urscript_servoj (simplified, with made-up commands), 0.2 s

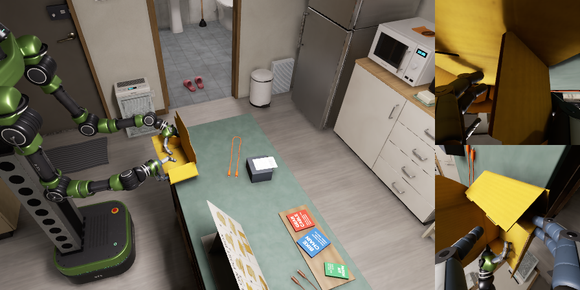R joints 13 -7 111 73 -45 116, 591 -189 932, 64 40 -66, -60 -28 -75, 83, tips 0 -50 145, 12 49 147, -12 53 146. L joints -9 12 85 24 -40 -145, 654 6 865, 23 -74 -63, 96 29 0, 76, tips 0 48 145, 12 -47 145, -12 -42 146. Torso joints 613. Base. Camera 598 -1238 2064, 17 70 -69, 97 -25 -2
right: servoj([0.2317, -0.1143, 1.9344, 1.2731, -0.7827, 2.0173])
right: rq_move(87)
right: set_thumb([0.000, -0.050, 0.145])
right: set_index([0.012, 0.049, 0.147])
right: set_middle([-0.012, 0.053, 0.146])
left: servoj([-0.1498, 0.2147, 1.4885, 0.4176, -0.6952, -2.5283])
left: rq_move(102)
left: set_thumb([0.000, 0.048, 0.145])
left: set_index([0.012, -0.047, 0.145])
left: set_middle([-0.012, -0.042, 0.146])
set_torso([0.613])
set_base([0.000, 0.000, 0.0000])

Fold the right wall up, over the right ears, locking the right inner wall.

right: servoj([0.2663, -0.1300, 1.8909, 1.4736, -0.7598, 1.8997])
right: rq_move(93)
right: set_thumb([0.000, -0.049, 0.145])
right: set_index([0.012, 0.048, 0.147])
right: set_middle([-0.012, 0.045, 0.147])
left: servoj([-0.1566, 0.2016, 1.4672, 0.4221, -0.6495, -2.5774])
left: rq_move(132)
left: set_thumb([0.000, 0.043, 0.145])
left: set_index([0.012, -0.040, 0.146])
set_torso([0.612])
set_base([0.000, 0.000, 0.0002])
